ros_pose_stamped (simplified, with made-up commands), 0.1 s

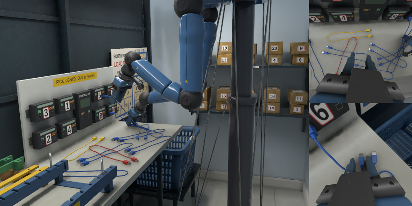R 559 -270 23, 57 -31 -77, -48 -88 0, 34. L 453 134 244, 48 -13 -87, -27 -96 0, 34. Base. Camera -189 1410 495, 33 -93 -19, -94 -33 -3
right_pose: {position: {x: 0.5594, y: -0.2702, z: 0.0232}, orientation: {x: 0.911, y: -0.230, z: 0.332, w: 0.084}}
right_gripper: {position: 0.0339}
left_pose: {position: {x: 0.4529, y: 0.1335, z: 0.2443}, orientation: {x: 0.957, y: -0.130, z: 0.256, w: 0.034}}
left_gripper: {position: 0.0344}
base: {forward: 0.0000, left: 0.0000, turn_left: 0.000}

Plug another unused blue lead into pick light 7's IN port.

right_pose: {position: {x: 0.5590, y: -0.2710, z: 0.0231}, orientation: {x: 0.912, y: -0.230, z: 0.330, w: 0.084}}
right_gripper: {position: 0.0000}
left_pose: {position: {x: 0.4527, y: 0.1335, z: 0.2443}, orientation: {x: 0.957, y: -0.130, z: 0.256, w: 0.034}}
base: {forward: -0.0002, left: 0.0001, turn_left: 0.000}
